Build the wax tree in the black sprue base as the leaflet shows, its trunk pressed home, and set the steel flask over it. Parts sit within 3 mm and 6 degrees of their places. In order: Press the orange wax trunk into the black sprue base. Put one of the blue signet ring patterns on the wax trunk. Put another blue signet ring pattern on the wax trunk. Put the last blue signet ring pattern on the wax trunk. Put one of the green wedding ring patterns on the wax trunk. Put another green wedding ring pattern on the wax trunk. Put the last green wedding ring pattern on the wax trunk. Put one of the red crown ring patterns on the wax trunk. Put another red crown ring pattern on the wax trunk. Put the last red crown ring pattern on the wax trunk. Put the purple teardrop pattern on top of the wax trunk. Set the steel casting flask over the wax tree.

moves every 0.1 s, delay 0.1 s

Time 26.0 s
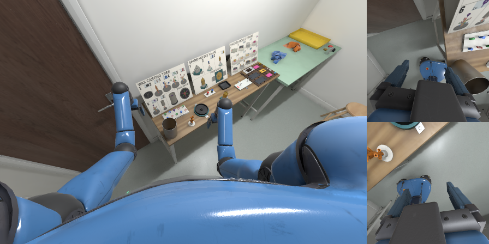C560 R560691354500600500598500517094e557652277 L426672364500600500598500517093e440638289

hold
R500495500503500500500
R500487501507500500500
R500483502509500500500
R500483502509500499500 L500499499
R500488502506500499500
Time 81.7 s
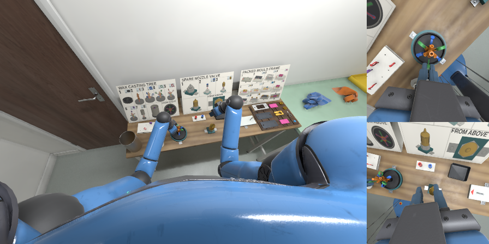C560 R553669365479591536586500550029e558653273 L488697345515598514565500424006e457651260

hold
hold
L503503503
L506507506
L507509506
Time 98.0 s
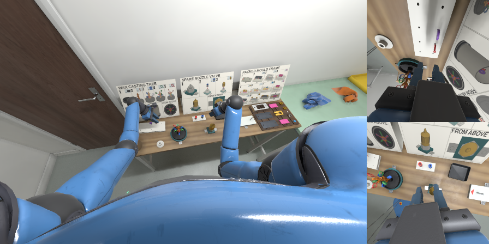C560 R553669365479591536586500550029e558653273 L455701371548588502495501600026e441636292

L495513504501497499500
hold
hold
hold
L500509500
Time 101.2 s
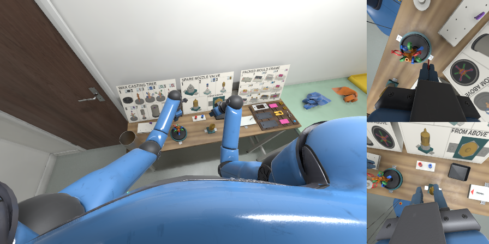C560 R553669365479591536586500550029e558653274 L494688364494600495443500582004e470633292

L517508486496494505500
L503510489498498501500
hold
hold
hold
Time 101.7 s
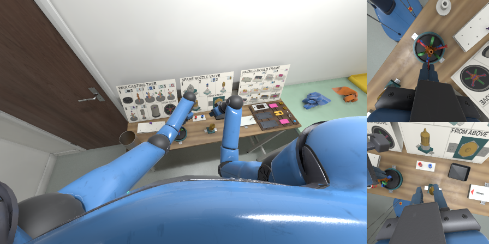C560 R553669365479591536586500550029e558653274 L504690359484598486434500576004e478627295

hold
hold
hold
hold
L500499500
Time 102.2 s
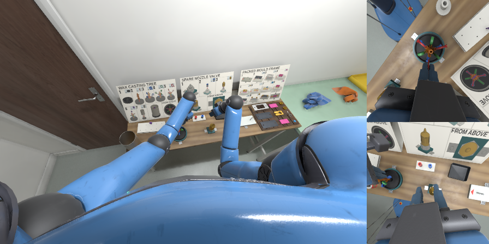C560 R553669365479591536586500550029e558653273 L504690359484598486434500576004e478627295

hold
L501500500
hold
L500500499
L498502497
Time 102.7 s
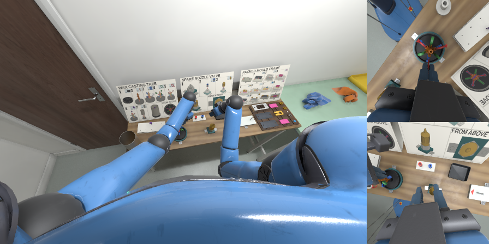C560 R553669365479591536586500550029e558653274 L504690359484598486435500576004e478627295

L496505496
L495506496
L496505496
L496506496
L496506496
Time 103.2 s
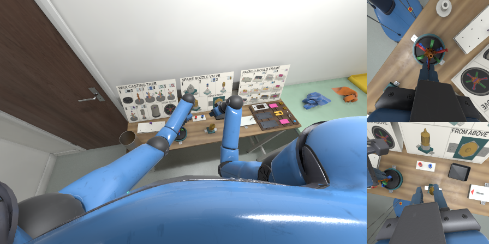C560 R553669365479591536586500550029e558653274 L502693357484598487434500576004e477629293

L497504497
hold
hold
L500501499500500500522
hold
hold
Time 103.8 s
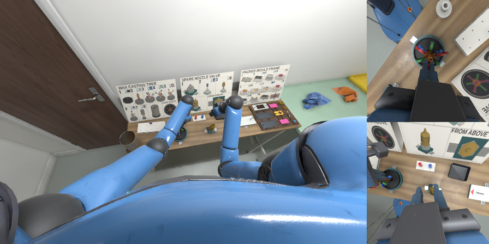C560 R553669365479591536586500550029e558653274 L501694356484598487435500576004e476631292

hold
hold
L500499500
L501496501
L503486505
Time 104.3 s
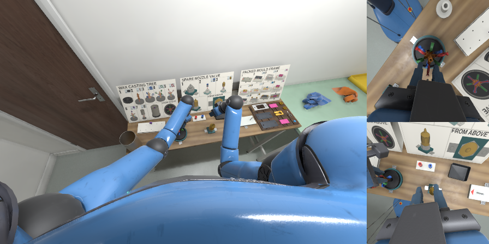C560 R553669365479591536586500550029e558653274 L501694356484598487435500576026e476631292

L501477510501501499500
L482476516503505497500
L461483518504511494500
L449497517506517490500
L444509515507520488500
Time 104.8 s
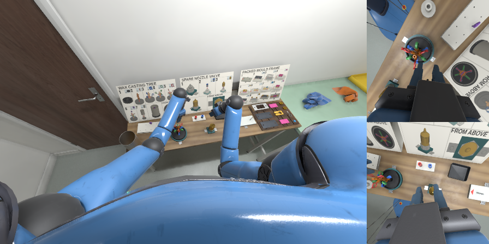C560 R553669365479591536586500550029e557653274 L491685364490599493444500583026e471632293

L443516512506519487500
L445519510505517488500
L447521508504516489500
L447522507504515490500
L448522506503514491500
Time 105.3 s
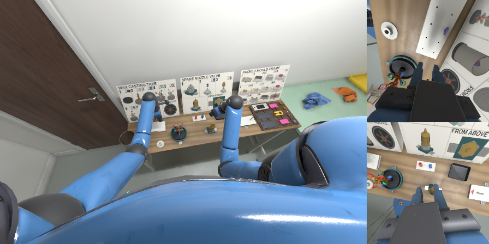C560 R553669365479591536586500550029e558653274 L460695370513599503475501597026e453639288

L452520506502512492500
L467520504501507495500
L483518502500503498500
L494510500
hold
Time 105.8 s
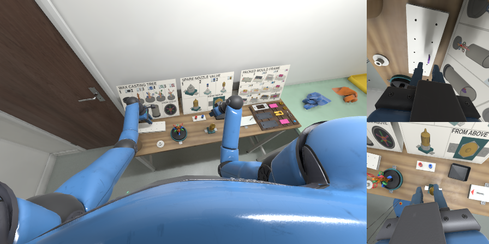C560 R553669365479591536586500550029e559653273 L442706372524597502490500600026e441635292

hold
hold
L500509500
L500518501
L500520501
